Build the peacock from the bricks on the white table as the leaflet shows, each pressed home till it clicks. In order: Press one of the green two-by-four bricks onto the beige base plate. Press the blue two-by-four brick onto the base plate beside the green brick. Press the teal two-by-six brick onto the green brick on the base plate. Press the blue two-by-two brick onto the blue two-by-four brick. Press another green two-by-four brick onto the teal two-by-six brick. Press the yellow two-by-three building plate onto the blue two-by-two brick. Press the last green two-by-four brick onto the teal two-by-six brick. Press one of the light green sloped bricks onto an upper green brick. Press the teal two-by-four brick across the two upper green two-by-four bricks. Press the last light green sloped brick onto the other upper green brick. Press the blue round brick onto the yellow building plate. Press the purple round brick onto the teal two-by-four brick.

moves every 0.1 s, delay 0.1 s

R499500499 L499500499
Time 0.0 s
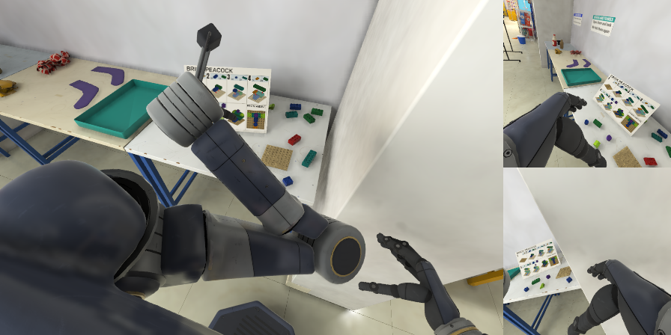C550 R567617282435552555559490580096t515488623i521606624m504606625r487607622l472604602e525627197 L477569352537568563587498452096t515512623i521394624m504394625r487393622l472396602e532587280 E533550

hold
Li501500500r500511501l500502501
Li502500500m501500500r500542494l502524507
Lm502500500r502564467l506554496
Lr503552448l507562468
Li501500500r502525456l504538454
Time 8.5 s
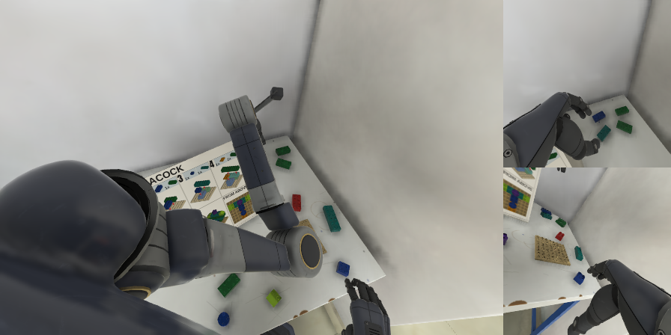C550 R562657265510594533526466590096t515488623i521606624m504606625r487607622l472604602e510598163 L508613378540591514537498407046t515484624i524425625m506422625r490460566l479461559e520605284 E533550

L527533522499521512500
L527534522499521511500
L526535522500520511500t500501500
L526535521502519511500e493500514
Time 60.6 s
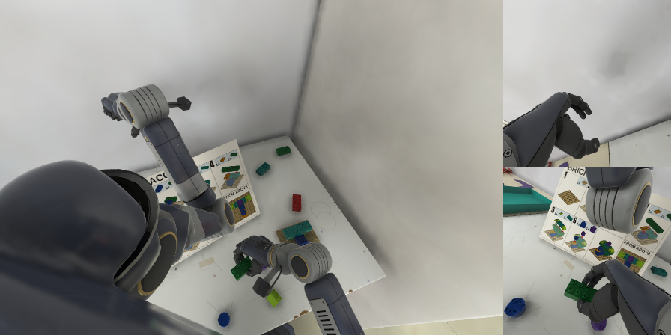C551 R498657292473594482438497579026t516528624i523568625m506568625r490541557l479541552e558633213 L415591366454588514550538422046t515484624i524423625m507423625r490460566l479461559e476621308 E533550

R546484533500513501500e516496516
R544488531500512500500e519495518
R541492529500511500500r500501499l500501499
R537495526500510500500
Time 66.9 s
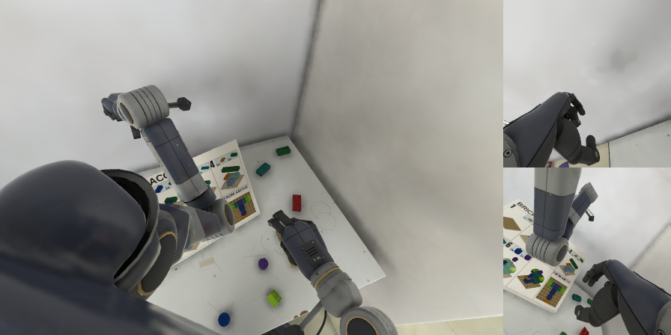C551 R517621296476577559462436567045t515517624i524577626m507577626r490540566l478539559e531624182 L415591366454588514550538422026t516482607i516425608m506456574r490460566l478461560e477621308 E533550

R503519446502501496500e521450433
R520526453495501496500e528459453
R531530462489500496500e519471472
R536530469486499497500e506483487
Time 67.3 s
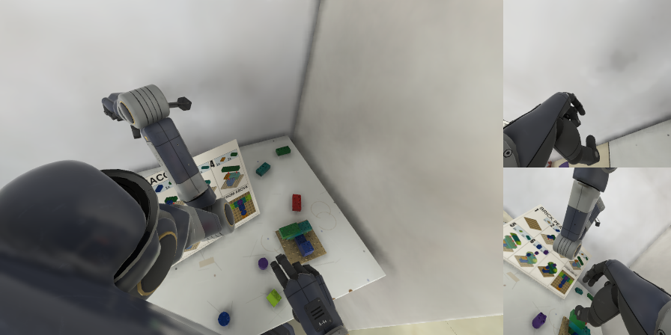C550 R521629275481578559459439567045t515517624i524577626m507577626r490540566l479539559e537603153 L415591366454588514550538422026t516482607i516425608m506456574r490460566l478461560e476621308 E533550

R538529473484499498500e494495498
R540528475482499499500e492506505
R542528475483500499500
R544528474487500499500
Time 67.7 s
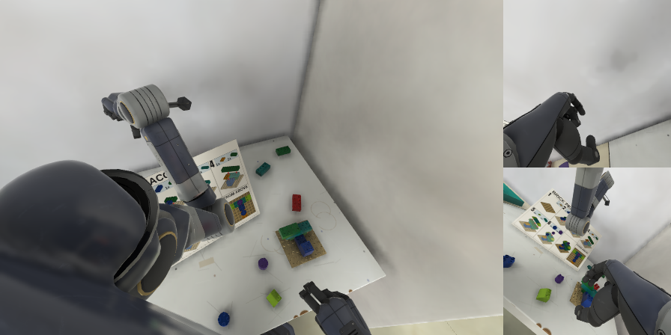C550 R538642263483590539456458579045t515517624i524577626m507577626r490540566l479539559e537599150 L415591366454588514550538422026t516482607i516425608m506456574r490460566l478461560e476621308 E533550

R546527471492500500500
R546525468
R543522466
R537517465
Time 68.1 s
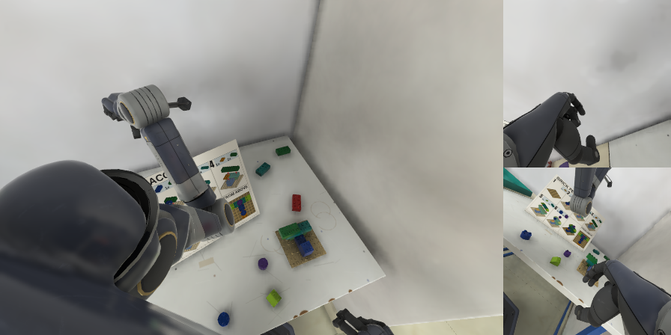C550 R558653249483594531456465583045t515517624i524577626m507577626r490540566l479539559e539601151 L415591366454588514550538422026t516482607i516425608m506456574r490460566l478461560e476621308 E533550

R528511468
R518506474
R510503482
R504501491
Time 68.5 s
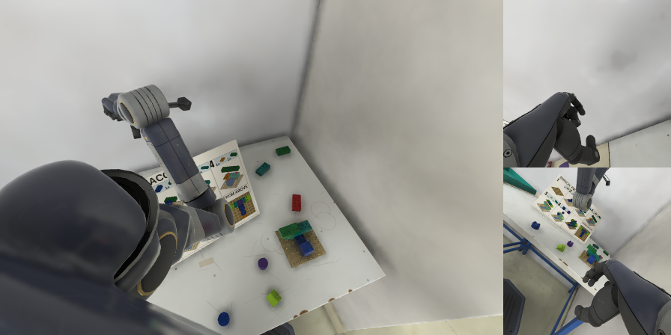C550 R569657237484594531456465583045t515517624i524577626m507577626r490540566l479539559e539600151 L415591366454588514550538422026t516482607i516425608m506456574r490460566l478461560e476621308 E533550

hold
hold
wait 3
R499501500
hold
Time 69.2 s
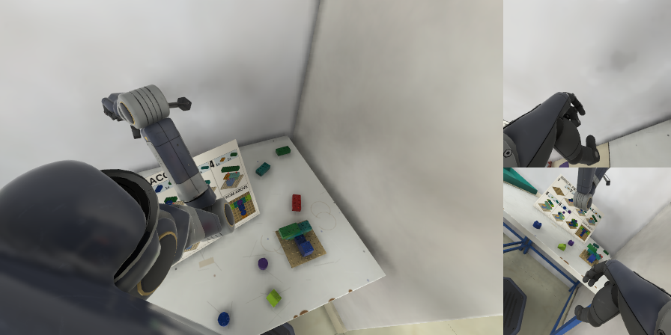C550 R570658236484594530456466583045t515517624i524577626m507577626r490540566l479539559e539600151 L415591366454588514550538422026t516482607i516425608m506456574r490460566l478461560e476621308 E533550

hold
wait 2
L503498503501501499500
L511494511503503498500
L521489520506507496500e500496507
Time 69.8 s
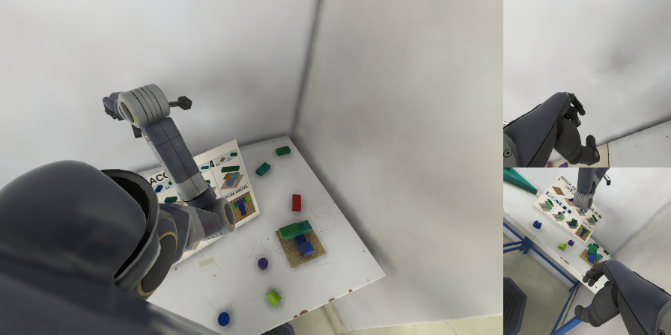C550 R570658236484594530456466583045t515517624i524577626m507577626r490540566l479539559e539600151 L417591367455588515549539422026t516482607i516425608m506456574r490460566l478461560e476621308 E533550

L531484527508510494500e497495509
L541480532509513493500e497492512
L552475535510516491500e497490515
L562470535511518490500e496487517
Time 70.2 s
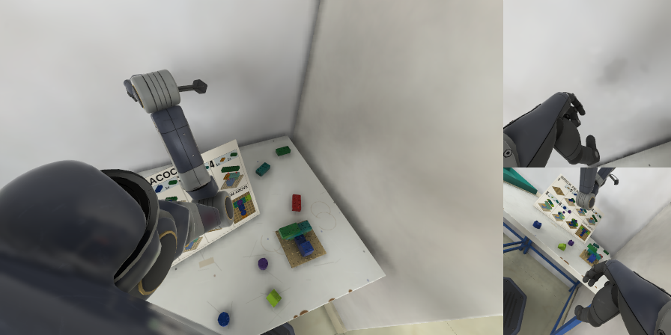C550 R570658236484594530456466583045t515517624i524577626m507577626r490540566l479539559e539600151 L433583381468589533539544419026t516482607i516425608m506456574r490460566l478461560e476618312 E533550

L570467531510520489500e495485519
L578466525507522489500e494482521
L583467518505523490500e493480521
L585471509502523492500e491479521
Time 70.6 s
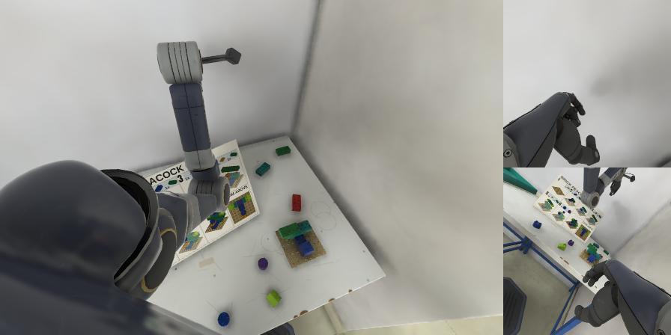C550 R570658236484594530456466583045t515517624i524577626m507577626r490540566l479539559e539600151 L466569395494587550521550416026t517482607i516425608m506456574r490460566l478461560e474611321 E533550

L584478499499523494500e490477521
L579485491496521495500e489475520
L572494486492518497500e488472520
L562504482489515500500e488472518
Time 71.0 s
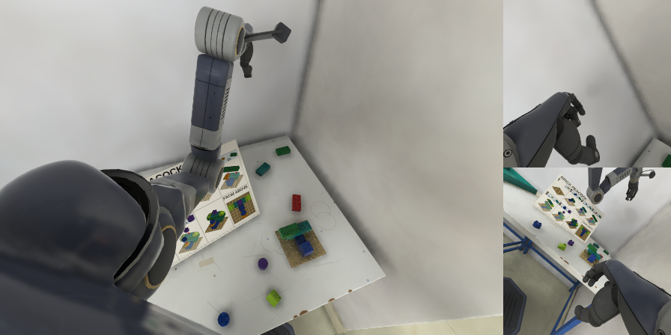C550 R570658236484594530456466583045t515517624i524577626m507577626r490540566l479539559e539600151 L503561394517588544497545411026t517482607i516425608m506456574r490460566l478461560e470601330 E533550

L551512480488512503500e488473516
L539517480487508505500e488473514
L528521481486504506500e488473512
L518522484486501506500e488474510
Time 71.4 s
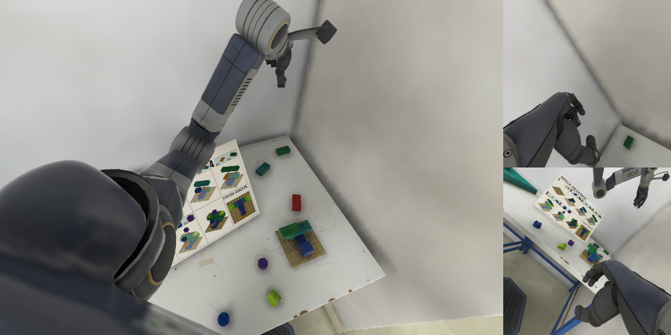C550 R569658236484594530456466583045t515517624i524577626m507577626r490540566l479539559e539600151 L524567385516596524481527406026t517482607i516425608m506456574r490460566l478461560e465588337 E533550

L509522487488498507500e490476508
L503520489489497507500e491479506
L500517491491496506500e493483504
L497514494493496505500e494486503
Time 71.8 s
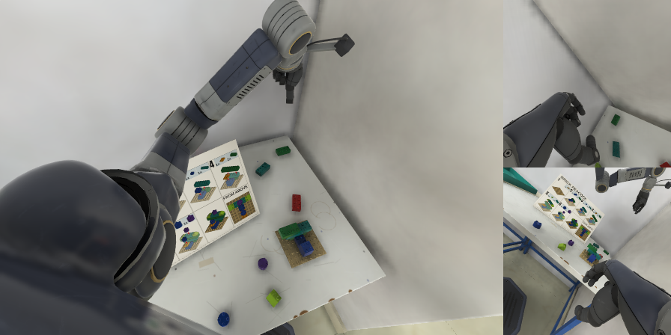C550 R570658236484594530456466583045t515517624i524577626m507577626r490540566l479539559e539600151 L528577379505600507483508402026t517482607i516425608m506456574r490460566l478461560e460578341 E533550

L496510496495497504500e495490502
L497506497497498502500e497492502
L498502498499499501500e499496501
hold
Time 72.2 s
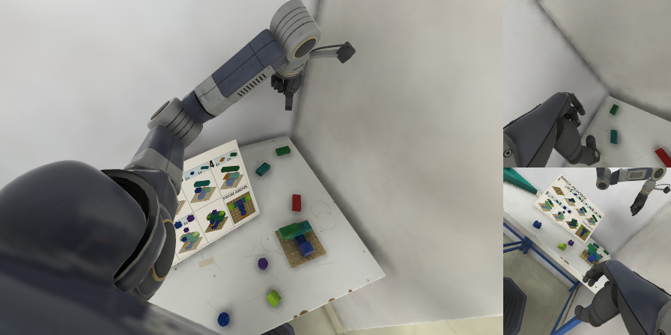C550 R570658236484594530456466583045t515517624i524577626m507577626r490540566l479539559e539599150 L527581378500600500487500401026t517482607i516425608m506456574r490460566l478461560e458573342 E533550

hold
hold
hold
B500501504
B501503516
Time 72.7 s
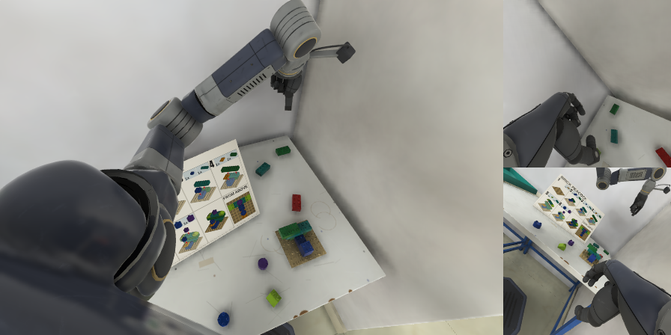C550 R570658236484594530456466583045t515517624i524577626m507577626r490540566l479539559e539600150 L526581378500600500487500401026t517482607i516425608m506456574r490460566l478461560e458573342 E533550

B503505531
B504508545
L498500501 B505510557
B505511565
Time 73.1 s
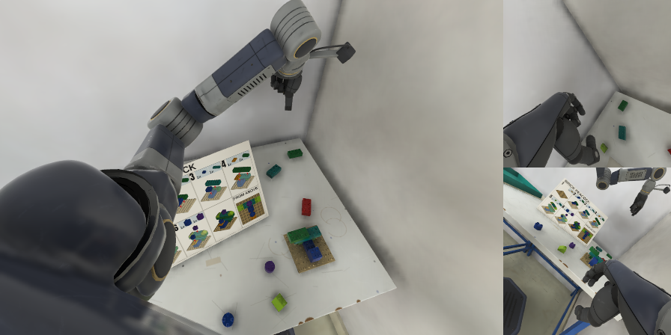C550 R569658236484594530456465583045t515517624i524577626m507577626r490540566l479539559e538600151 L526581378499600501487500401026t517482607i516425608m506456574r490460566l478461560e457573343 E533550

B506512569
B506513569
B505512566
B504510559
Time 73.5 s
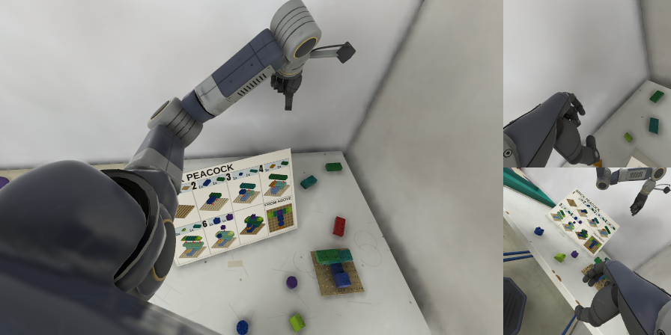C550 R569658236484594530456466583045t515517624i524577626m507577626r490540566l479539559e539600150 L526581378500600500487500401026t517482607i516425608m506456574r490460566l478461560e458573342 E533550

B504509549
L501499497500500500500 B503507537
L501499498 B502504522
hold
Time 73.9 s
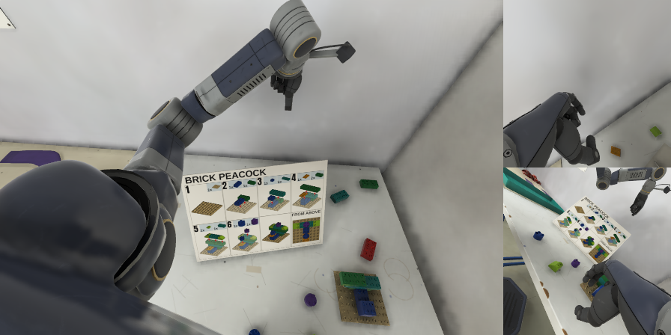C551 R570658236484594530456466583045t515517624i524577626m507577626r490540566l479539559e539599150 L527581377500600500487500401026t517482607i516425608m506456574r490460566l478461560e458573342 E533550

L501499498
hold
hold
hold
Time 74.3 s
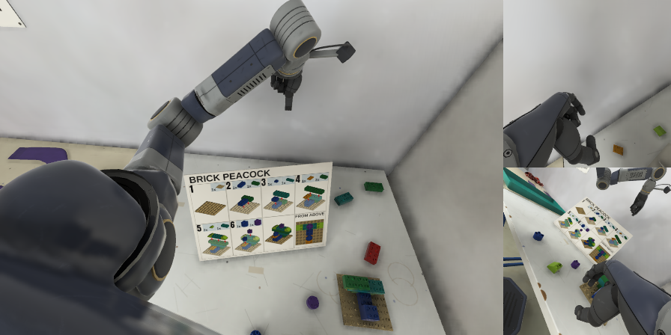C550 R569658236484594530456466583045t515517624i524577626m507577626r490540566l479539559e538599151 L526581378500600500487500401026t517482607i516425608m506456574r490460566l478461560e458573342 E533550

hold
L500501499500501500500
L502505498499504501500
L504511496497508503500e496499500
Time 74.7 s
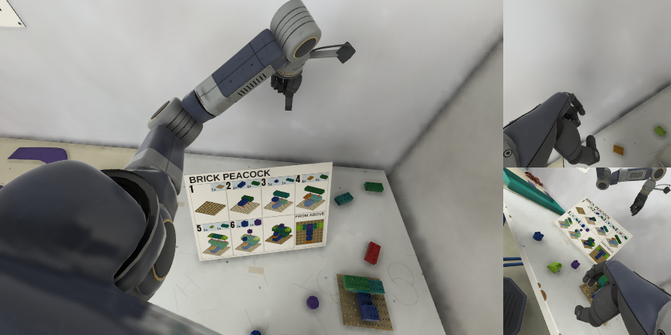C550 R570658236484594530456466583045t515517624i524577626m507577626r490540566l479539559e539600150 L527581378500600500486500401026t517482607i516425608m506456574r490460566l478461560e458573342 E533550

L507519495495512504500e493497500
L508526493493517504500e491500499
L509534490491521504500e490500499
L510540487490523504500e488499499
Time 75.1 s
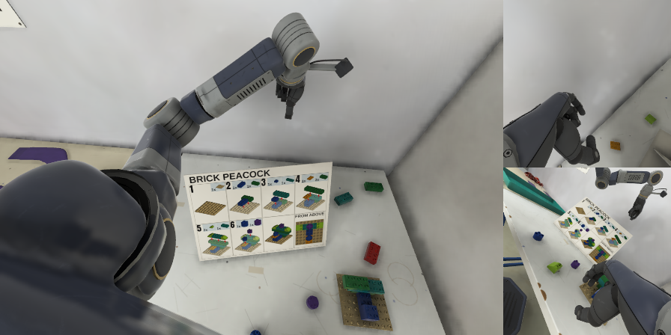C550 R569658236484594530456466583045t515517624i524577626m507577626r490540566l479539559e539600151 L529590376494600493469492405026t517482607i516425608m506456574r490460566l478461560e455573342 E533550

L508544484488524502500e486500498
L507547481487525499500e486499498
L504548480486524496500e484500497
L501548481486522493500e485500497
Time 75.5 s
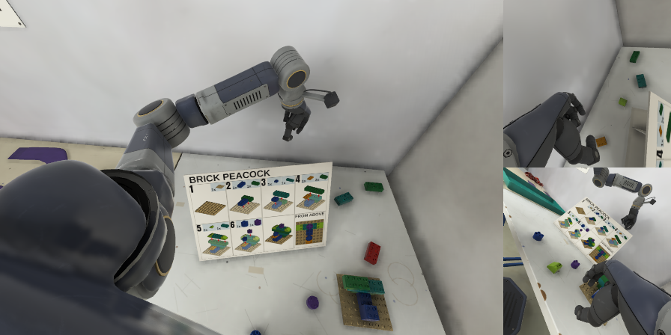C550 R569658236484594530456466583045t515517624i524577626m507577626r490540566l479539559e539600150 L533609368485597480438475426026t517482607i516425608m506456574r490460566l478461560e450572341 E533550

L499546483486518490500e483499496
L496544488488513487500e483499496
L493542494491508485500e482500495
L490539500494503485500e484501495
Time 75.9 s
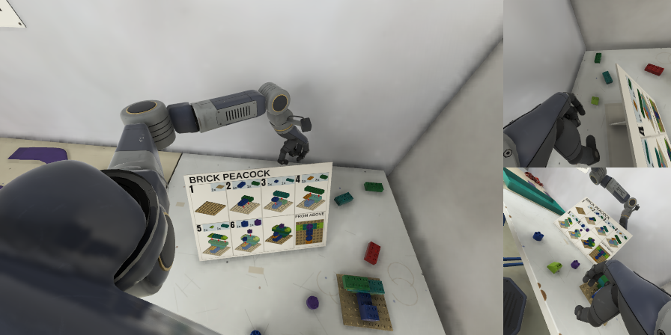C550 R570658236484594530456466583045t515517624i524577626m507577626r490540566l479539559e539600150 L533630361490593464417473452026t517482607i516425608m506456574r490460566l478461560e443572340 E533550

L487537507497498486500e485499495
L482535514501494488500e487499496
L477533519504492491500e488499496
L473532521505490494500e488500495
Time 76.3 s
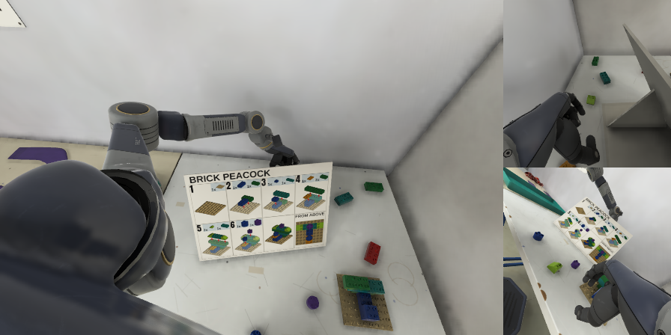C550 R570658236484594530456466583045t515517624i524577626m507577626r490540566l479539559e539600150 L529647364509591460413488452026t517482607i516425608m506456574r490460566l478461560e436571338 E533550

L471529522506489497500e489500495
L470526521507490499500e491499496
L472522517507491500500e493499497
L476517514505493502500e496499498
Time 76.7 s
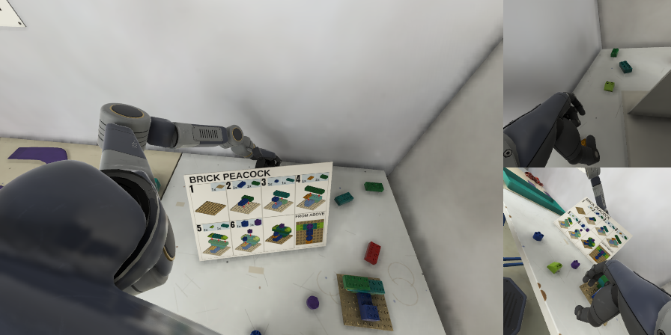C550 R570657236484594530456466583045t515517624i524577626m507577626r490540566l479539559e539600150 L517660374520593470421498439026t517482607i516425608m506456574r490460566l478461560e432571336 E533550

L482511510504495502500e499499500
L489506505503497501500
L495502501
L499500499
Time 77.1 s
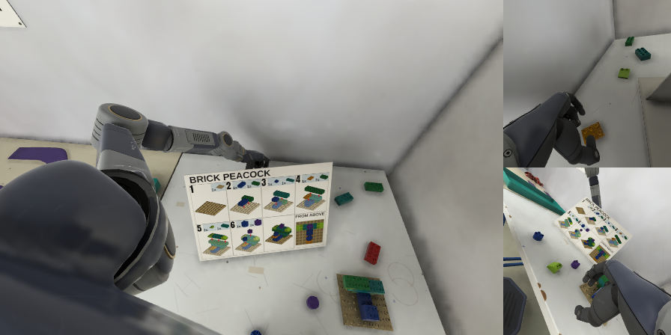C550 R570658236484594530456466583045t515517624i524577626m507577626r490540566l479539559e539600150 L508666380520595478426500432026t517482607i516425608m506456574r490460566l478461560e430571335 E533550

hold
hold
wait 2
L500506500
L499514501500499500500e501519496
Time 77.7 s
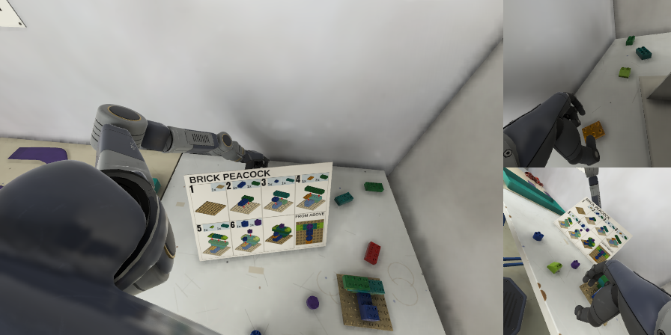C550 R570658236484594530456466583045t515517624i524577626m507577626r490540566l479539559e539600151 L508667380520596478426500432026t517482607i516425608m506456574r490460566l478461560e430572335 E533550

L499517500e500523494
L499516500e501522494
L500514499e502518495
L500512499
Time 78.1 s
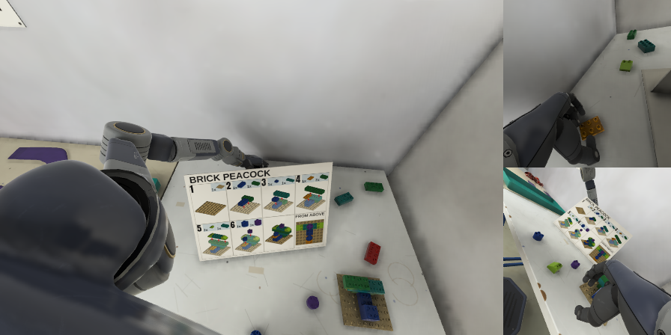C550 R570658236484594530456466583045t515517624i524577626m507577626r490540566l479539559e539600150 L508674380520595478427500432026t517482607i516425608m506456574r490460566l478461560e430580332 E533550

L500508499
L500504499
L500501499
hold
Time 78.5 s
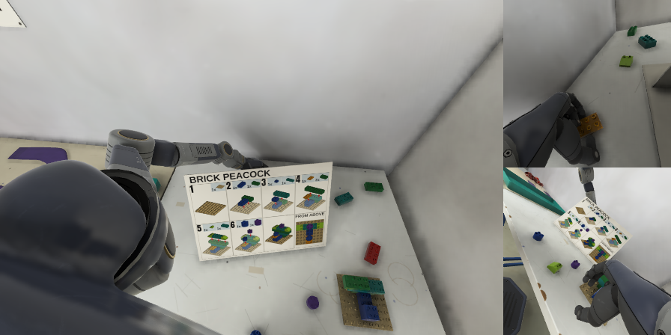C550 R570658236484594530456466583045t515517624i524577626m507577626r490540566l479539559e539600151 L508677380520596478427500432026t517482607i516425608m506456574r490460566l478461560e431585331 E533550

hold
L500501499t500495500i500505500
hold
Li501505500
L500501499i501505500
Li501505500
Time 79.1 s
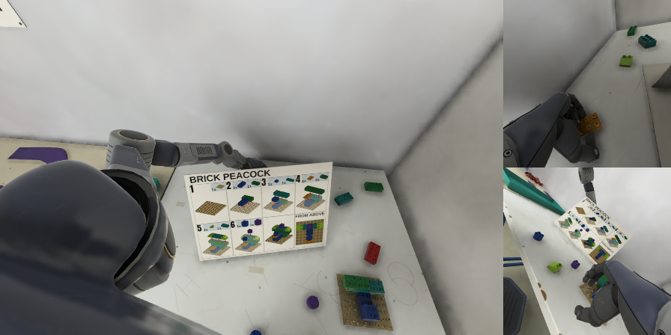C550 R570658236484594530456466583045t515517624i524577626m507577626r490540566l479539559e539600151 L508678380520596478427500432020t517478606i517430607m506456574r490460566l478461560e431585331 E533550

Lt499501500i500505500
Lt499503500i500505500
Lt500498500i500501500
Lt500495500i500502499m500500497r500500498l501500498
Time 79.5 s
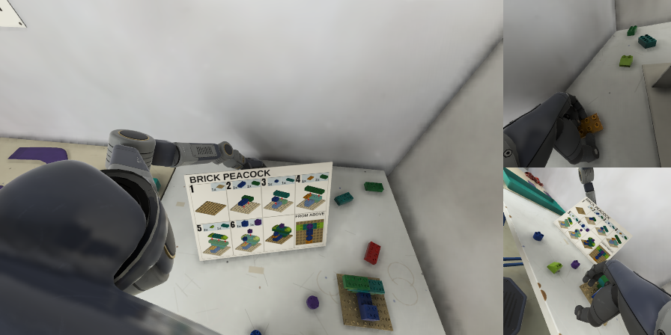C550 R570658236484594530456466583045t515517624i524577626m507577626r490540566l479539559e539600151 L508678380520596478427500432018t517479606i517435608m506456574r490460566l478461560e431585331 E533550

Lt500493499r500500497
Li501504498m500500497l501500497
Li501506498m500500497r500500497l501500497
Lm500500497r500500497
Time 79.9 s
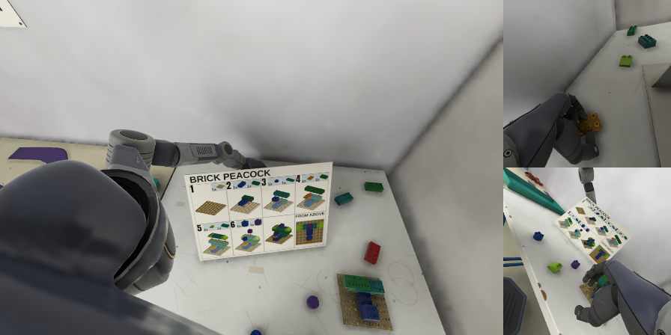C550 R570658236484594530456466583045t515517624i524577626m507577626r490540566l479539559e539600151 L508678380520596478427500432016t517476606i517433608m506456571r490460564l479461558e432585332 E533550

Lm500500497r500500497l500500498e498507496
Lm500500497r500500497l500500498e496514492
Le496518489
Lm500500497r500499497l500499498e497519488
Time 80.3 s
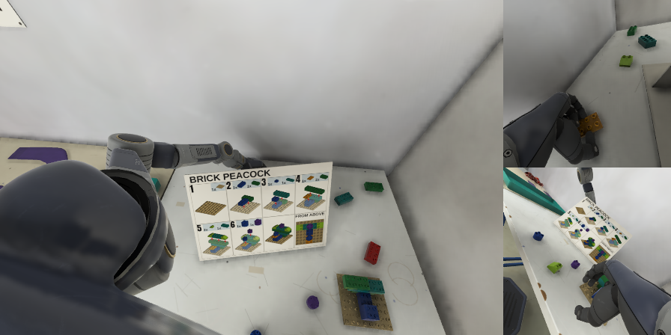C550 R570658236484594530456466583045t515517624i524577626m507577626r490540566l479539559e539600151 L508677381520596478427500432016t518475607i517433608m506456567r490460560l479461555e430587330 E533550

Le498520488
Lm500500497l500499498e499521487
L500501499e501522486
Lm500499498r499499499l500499499e503523485
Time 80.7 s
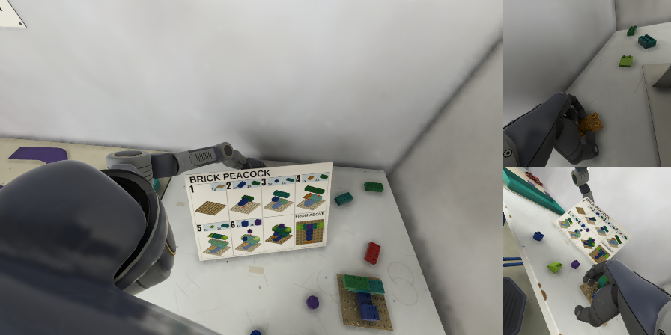C550 R570658236484594530456466583045t515517624i524577626m507577626r490540566l479539559e539600151 L508678381520596478427500432016t518475607i517433608m506456564r490459558l479460552e429595325 E533550

Li501506498l500499499e504523485
Lt499499499i501504498m500499501r499498500l500499500e506525484
L500499501500500500500m500500503r500499501l500500501
Li501505498m500501504r500500502l501501502
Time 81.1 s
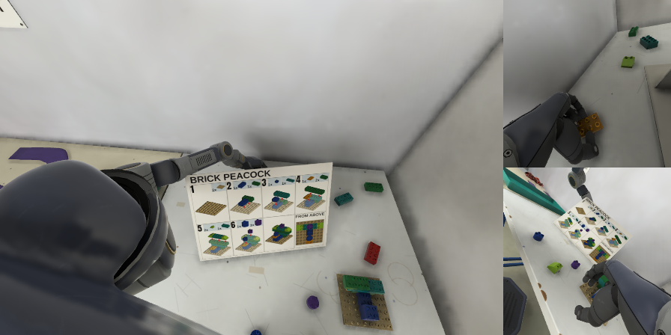C550 R570658236484594530456466583045t515517624i524577626m507577626r490540566l479539559e539600151 L507677382521596479427501432016t517475607i517433608m506455563r490458557l478459551e430601322 E533550

Ll501501502
hold
hold
L501500500e500496503
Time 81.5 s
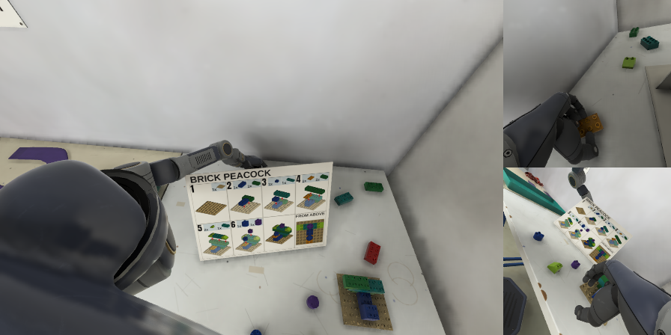C550 R570658236484594530456466583045t515517624i524577626m507577626r490540566l479539559e539600151 L507676382521596480427501431016t517476607i518434608m506456567r490458559l479459554e430600322 E533550

Le499492505
L500500500e499491506
Le499492504
hold
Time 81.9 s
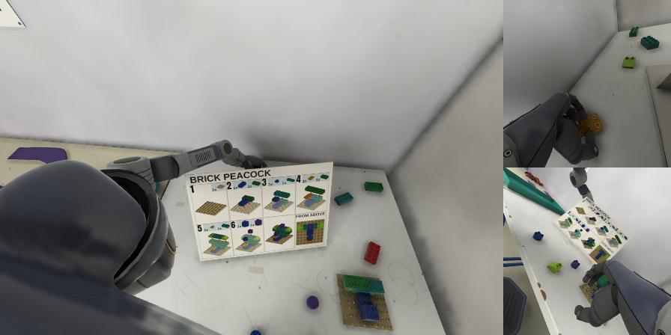C550 R570658236484594530456466583045t515517624i524577626m507577626r490540566l479539559e539600150 L507676382520596479427501432016t517476607i518434608m506456567r490458559l479459554e429597323 E533550

hold
hold
hold
L501498500i500504499m500500501r500500501l500500501
L503490501501501500500
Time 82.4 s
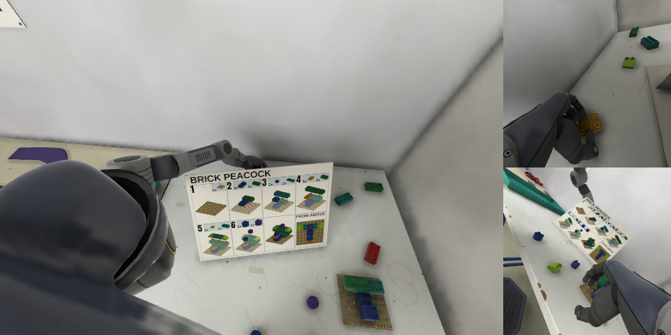C550 R570658236484594530456466583045t515517624i524577626m507577626r490540566l479539559e539600151 L507676382521596479427501432016t517476607i518434608m506456567r490458559l479459554e429597324 E533550

L507476504503502500500
L512460507504502500500
L518444508505504500500
L522429506507506500500
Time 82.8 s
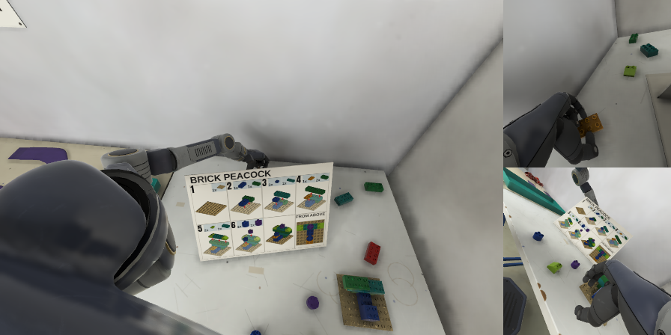C550 R570658236484594530456466583045t515517624i524577626m507577626r490540566l479539559e539600151 L510666384520596482426503433016t517476607i517434608m506456567r490458560l478459554e428591326 E533550

L524414501508508500500e495464512
L526400493510511499500e495464509
L525392481511513498500e495461507
L521396469512513498500t500498498i501505498e493463503
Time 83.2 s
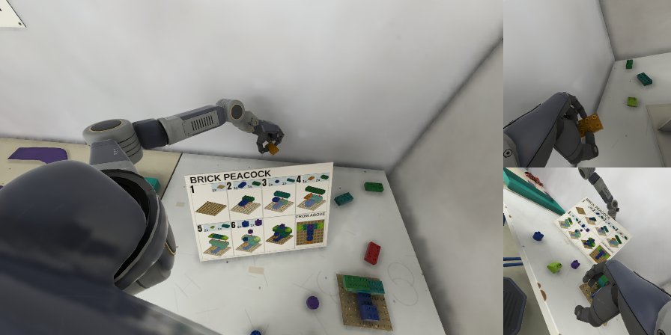C551 R570658236484594530456466583045t515517624i524577626m507577626r490540566l479539559e539600150 L521629385519598492418511444016t517476607i517434608m506456568r490458560l478459554e426575331 E533550

L516411461511512498500t500497498m500500499r500500499l501500499e493470500
L511431461509510498500i501506498m500499498r500499498l501500498e493478498
L506451467506507498500t499496498m500500497r500499497l500499498e496487498
L503469476504505498500m500500497l500499498
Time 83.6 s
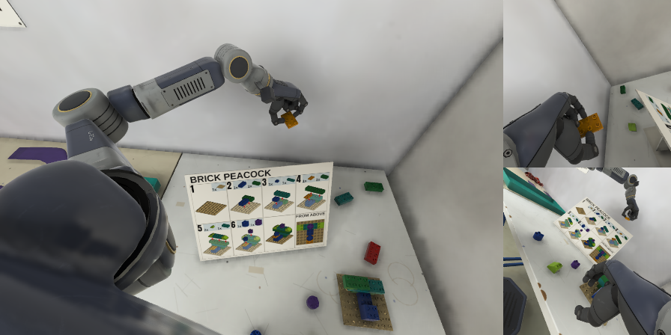C550 R570657236484594530456466583045t515517624i524577626m507577626r490540566l479539559e539600151 L529589371521598506410522462016t517476607i517433608m506456567r490458559l479459554e423560332 E533550

L501485487t499497498m500499498r500499498
L500495495i501505497m500499499
Lt500499498i501504498m500500501r500500501
Lm500501502r500501502l501501502
